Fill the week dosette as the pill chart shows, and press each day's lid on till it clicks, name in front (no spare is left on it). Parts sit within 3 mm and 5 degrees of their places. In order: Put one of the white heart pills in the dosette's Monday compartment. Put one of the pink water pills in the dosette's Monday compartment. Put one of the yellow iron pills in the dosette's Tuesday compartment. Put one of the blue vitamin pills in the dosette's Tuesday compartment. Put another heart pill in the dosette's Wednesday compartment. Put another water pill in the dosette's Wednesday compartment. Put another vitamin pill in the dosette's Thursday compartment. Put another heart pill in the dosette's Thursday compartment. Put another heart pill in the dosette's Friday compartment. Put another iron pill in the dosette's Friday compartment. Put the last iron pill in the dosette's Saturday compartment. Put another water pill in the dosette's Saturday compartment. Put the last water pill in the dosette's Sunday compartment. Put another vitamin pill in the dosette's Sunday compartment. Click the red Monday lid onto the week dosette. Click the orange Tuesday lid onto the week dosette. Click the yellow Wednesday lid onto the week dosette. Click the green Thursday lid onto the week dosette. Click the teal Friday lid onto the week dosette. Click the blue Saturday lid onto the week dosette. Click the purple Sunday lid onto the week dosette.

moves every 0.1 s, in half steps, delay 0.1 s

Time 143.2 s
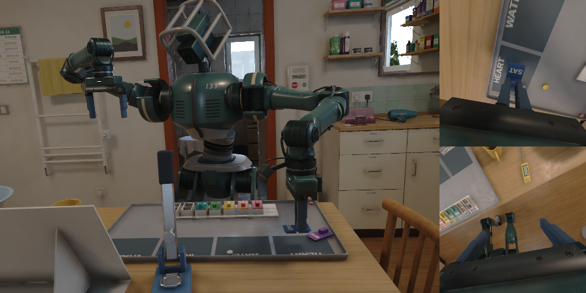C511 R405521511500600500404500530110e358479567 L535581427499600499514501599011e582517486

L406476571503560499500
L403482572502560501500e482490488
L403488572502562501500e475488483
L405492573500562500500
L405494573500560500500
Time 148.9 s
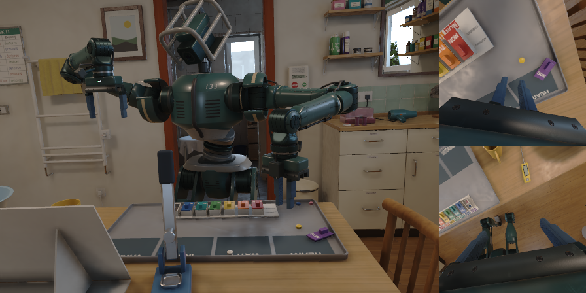C511 R405521511500600500404500530110e358480567 L541580441499600500562501421024e592515496

L587534457500530500500
L567534468500526500500
L541530479498518499500
L519524489498508499500
L506514494
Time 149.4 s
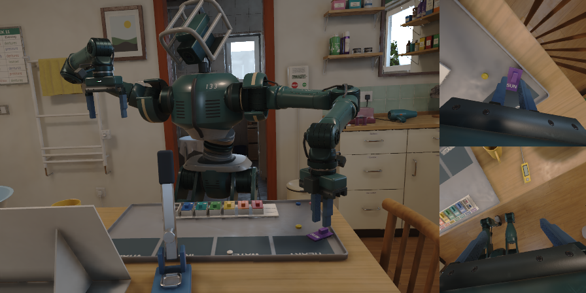C511 R405521511500600500404500530110e358480567 L557588434499600500545500411024e594517498

hold
L499500502
hold
L500502500
L500514500
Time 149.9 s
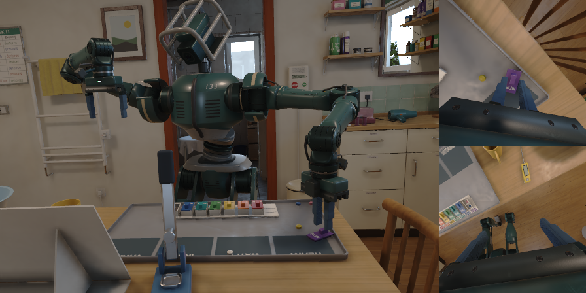C511 R405521511500600500404500530110e358480567 L557589434499600500545500411024e594517498

L499526502
L500522500
L500510500
L500504500
hold
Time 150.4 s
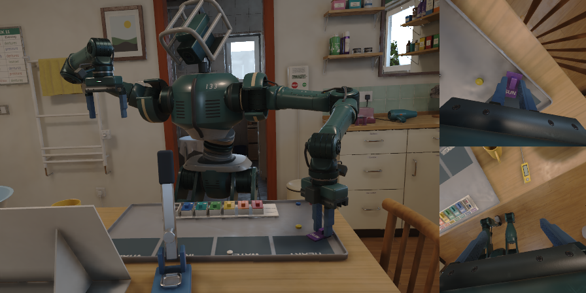C511 R405521511500600500404500530110e358480567 L557593434499600500545500411024e593519497

hold
L500500500500500500476
hold
hold
hold
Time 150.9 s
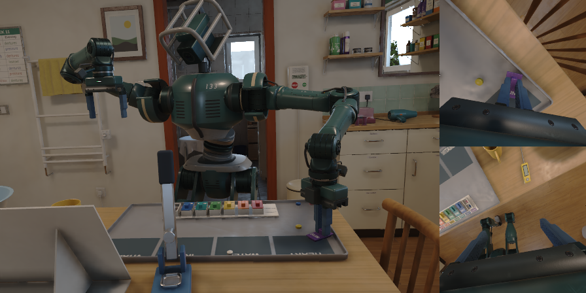C511 R405521511500600500404500530110e358480567 L557593434499600500545500411011e593519497

hold
hold
L487478505500510500500e499486497
L471454511500520500500
L443446527500536500500
L415452539500552500500
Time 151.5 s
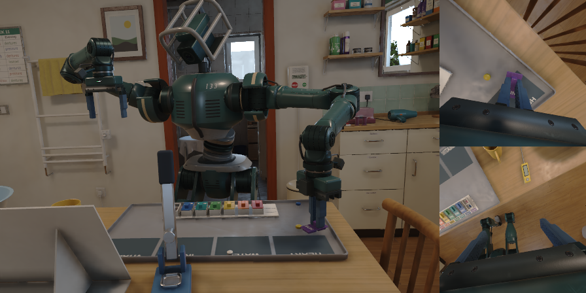C511 R405521511500600500404500530110e358479567 L550586437499600500531500405011e593516497

L397460546500562500500
L390468549503566499500
L386476551503570499500
L386482551500570500500e451490458
L385488552500570500500
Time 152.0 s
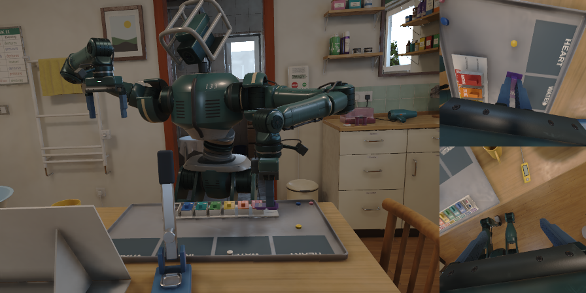C511 R405522511500600500404500530110e358480567 L520578450500600500469500405011e584514489

L385490552502568501500
L385494552502568501500
L386498551500568500500
L383502551500570500500
L383506551502570501500e400500466
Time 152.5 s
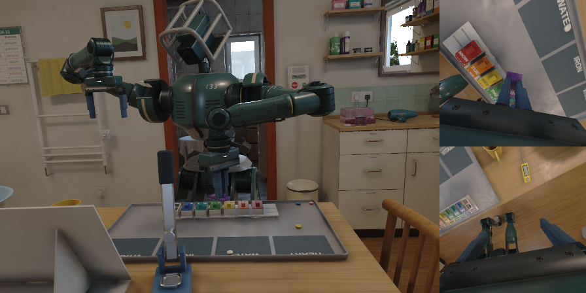C511 R405521511500600500404500530110e358480567 L489576464501600500417501444011e562514476

L386512551501570503500
L389520550499568502500
L403528543500560500500
L424532533500548500500
L454530522499530502500
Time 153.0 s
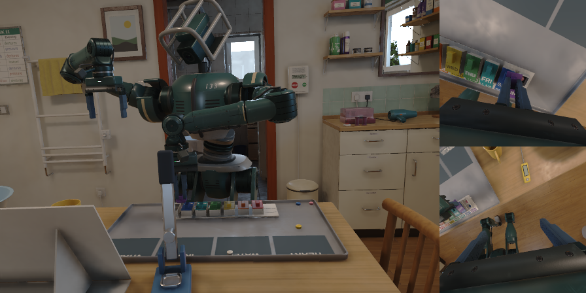C511 R405522511500600500404500530110e358479567 L463581475501600500400501495011e540516472

L479524510499516502500
L494514501
hold
L500500500
hold
L500502500
L500510500
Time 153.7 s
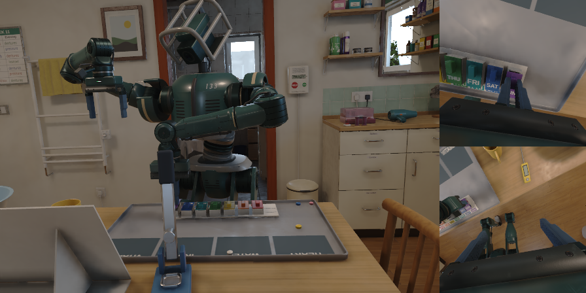C511 R405521511500600500404500530110e358479567 L458586477500600500400500506011e533519472

L501516498
L501520498
L500518500
L502514501
L502512501
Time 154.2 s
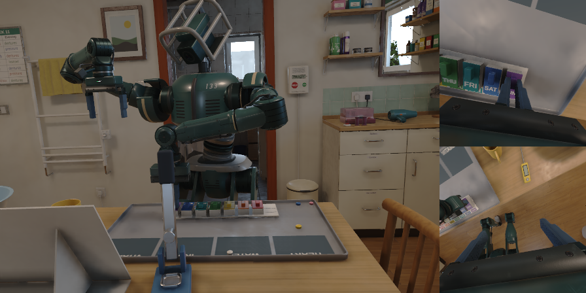C511 R405521512500600500404500530110e358479567 L458588477499600500400499506011e533521472

L502502501
L502492501
L502488501
hold
hold
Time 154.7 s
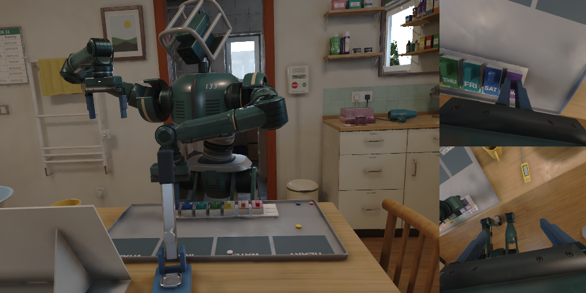C511 R405522511500600500404500530110e358480567 L458587477499600500400499506011e533520472

hold
L500500500
L500504500
L500504500
L500502500500500500513
hold
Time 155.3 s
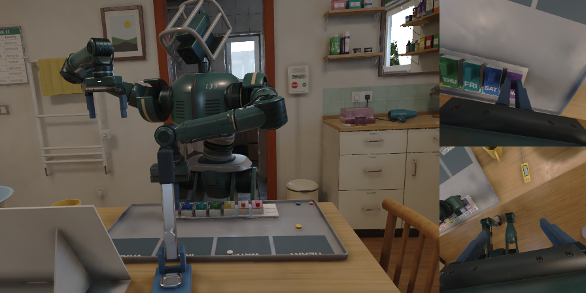C511 R405521511500600500404500530110e358479567 L458588477500600500400500506011e533521472

hold
hold
hold
hold
L502478501
L501450503
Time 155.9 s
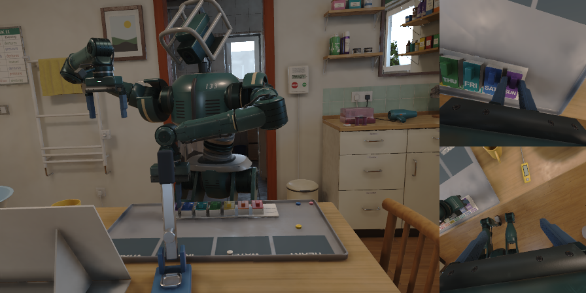C511 R405522511500600500404500530110e358479567 L458586477500600500400500506024e533520472

L502424511
L507408522
L507404522
L505412518
L503436509
